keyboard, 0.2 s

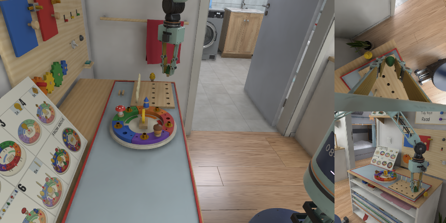R 34 453 1192, -1 100 1, 84 2 -54, 36. Base. Camera 557, 3 52 85, 100 -6 0

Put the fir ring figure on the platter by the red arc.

> a1 r2 s53 x9
